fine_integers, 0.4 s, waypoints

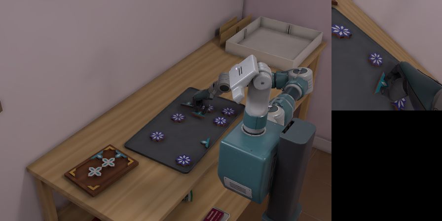R 490 -391 876, 3 0 -100, 100 8 3, 7, tips 15 31 124, 16 61 125, 7 44 69, -10 40 61, -21 40 55. Base. Camera -396 1088 2091, 48 -66 -58, -81 -59 0
49006,-39136,87622,21173,22898,251,668,1527,3055,12423,1572,6093,12530,666,4353,6889,-959,4011,6117,-2102,3957,5512,0,0,0

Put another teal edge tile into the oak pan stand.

50050,-30784,90132,18489,25159,275,0,1626,4307,12057,1755,4891,12150,668,4358,6508,-955,4105,5738,-2107,4059,5245,-1,4,1
